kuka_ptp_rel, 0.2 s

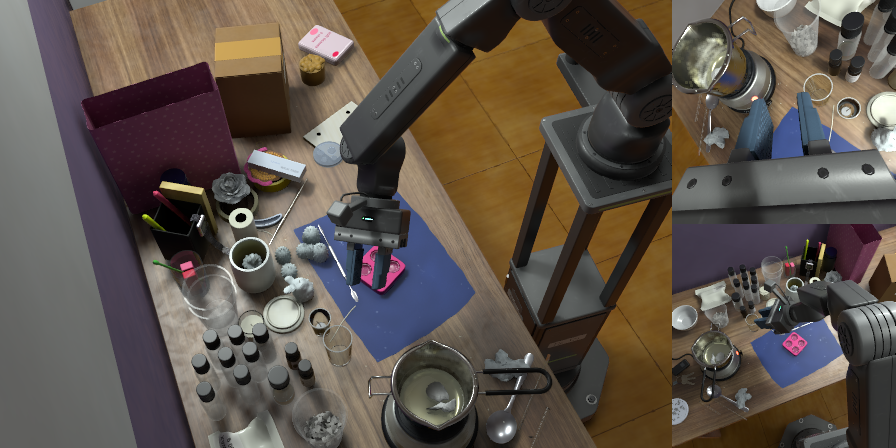R joints 1 35 106 82 48 60, 452 121 923, 34 73 -59, 84 -51 -15, 27. Camera 577 624 1873, -9 -53 -84, -97 25 -5

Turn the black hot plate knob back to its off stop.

PTP_REL {A1 0.08, A2 6.49, A3 -3.40, A4 -0.03, A5 6.39, A6 -6.10}
